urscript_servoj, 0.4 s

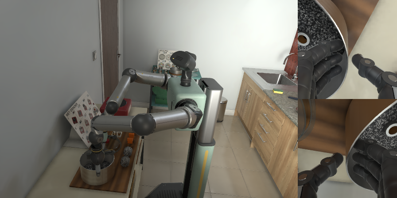R joints 109 -11 -123 75 -55 11 80, 600 105 113, 28 5 -96, -16 99 0, 13, tips 0 -15 145, 23 15 147, 0 15 147, -23 15 147. L joints 110 41 -124 93 -69 14 59, 569 299 114, 0 0 -100, -17 99 0, 13, tips 0 16 145, 23 -15 147, 0 -15 147, -23 -15 147. Torso joints 701. Base. Camera 409 1251 1016, -10 -90 -43, -100 8 5
servoj([1.8969, -0.1862, -2.1521, 1.3155, -0.9576, 0.1833, 1.3962]) # right
rq_move(229) # right
set_thumb([0.000, -0.015, 0.145]) # right
set_index([0.023, 0.015, 0.147]) # right
set_middle([0.000, 0.015, 0.147]) # right
set_ring([-0.023, 0.015, 0.147]) # right
servoj([1.9270, 0.7222, -2.1707, 1.6159, -1.2005, 0.2384, 1.0285]) # left
rq_move(228) # left
set_thumb([0.000, 0.016, 0.145]) # left
set_index([0.023, -0.015, 0.147]) # left
set_middle([0.000, -0.015, 0.147]) # left
set_ring([-0.023, -0.015, 0.147]) # left
set_torso([0.701])
set_base([0.000, 0.000, 0.0000])

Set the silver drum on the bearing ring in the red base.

rq_move(255) # right
set_thumb([0.000, -0.007, 0.145]) # right
set_index([0.023, 0.006, 0.147]) # right
set_middle([0.000, 0.006, 0.147]) # right
set_ring([-0.023, 0.006, 0.147]) # right
rq_move(255) # left
set_thumb([0.000, 0.009, 0.145]) # left
set_index([0.023, -0.006, 0.147]) # left
set_middle([0.000, -0.007, 0.147]) # left
set_ring([-0.023, -0.011, 0.147]) # left
set_base([0.000, 0.000, 0.0003])
